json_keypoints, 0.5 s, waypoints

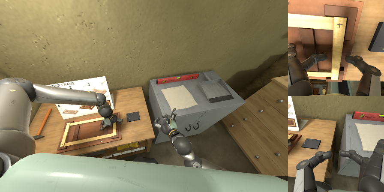R 424 -82 174, 81 34 -47, 43 -90 10, 16, tips 0 -18 129, 23 102 129, 0 16 131, -23 102 129. L 402 263 28, 0 -1 -100, 28 -96 1, 42, tips 0 31 130, 23 -99 132, 0 -29 131, -23 -102 129. Base. Head 5 52. Camera 129 7 766, 62 5 -79, 8 -100 0
{"right": {"points": [326.3, -122.9, 230.5, 416.1, -65.9, 172.1, 431.8, -98.4, 175.7], "thumb": [0.0, -17.8, 129.0], "index": [23.0, 102.4, 129.4], "middle": [0.0, 16.2, 130.9], "ring": [-23.0, 102.5, 129.1]}, "left": {"points": [401.7, 264.1, 147.6, 410.6, 232.8, 28.0, 393.1, 292.4, 27.2], "thumb": [0.0, 31.1, 129.6], "index": [23.0, -99.4, 131.6], "middle": [0.0, -28.8, 130.7], "ring": [-23.0, -102.2, 129.3]}, "base": [0.0, 0.0, 0.000], "head": [0.081, 0.901]}

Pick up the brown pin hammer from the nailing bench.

{"right": {"points": [326.2, -123.4, 229.0, 416.6, -66.3, 171.7, 432.3, -99.0, 175.4], "thumb": [0.0, -18.1, 129.1], "index": [23.0, 102.3, 129.5], "middle": [0.0, 15.8, 131.2], "ring": [-23.0, 103.2, 128.3]}, "left": {"points": [402.9, 264.5, 167.8, 410.4, 232.8, 48.2, 393.5, 292.8, 47.5], "thumb": [0.0, 31.1, 128.6], "index": [23.0, -102.4, 129.6], "middle": [0.0, -29.1, 130.9], "ring": [-23.0, -101.2, 130.3]}, "base": [0.0, -0.3, -0.001]}
